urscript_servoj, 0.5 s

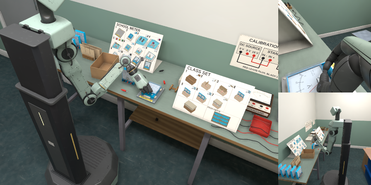R joints 27 7 120 -48 -101 97, 436 -361 854, 38 -39 -84, -68 -73 3, 0, tips 22 41 128, 24 68 130, 8 52 81, -14 50 72. Torso joints 543. Base. Camera -662 -858 1947, 64 34 -68, 49 -87 2
servoj([0.4628, 0.1170, 2.0946, -0.8293, -1.7706, 1.6855])
rq_move(255)
set_thumb([0.022, 0.041, 0.128])
set_index([0.024, 0.068, 0.130])
set_middle([0.008, 0.052, 0.081])
set_ring([-0.014, 0.050, 0.072])
set_torso([0.543])
set_base([0.000, 0.000, 0.0000])

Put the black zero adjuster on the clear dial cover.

servoj([0.4577, 0.1217, 2.0733, -0.8342, -1.7748, 1.6854])
set_thumb([0.023, 0.044, 0.127])
set_index([0.025, 0.066, 0.129])
set_middle([0.008, 0.052, 0.082])
set_ring([-0.014, 0.050, 0.073])
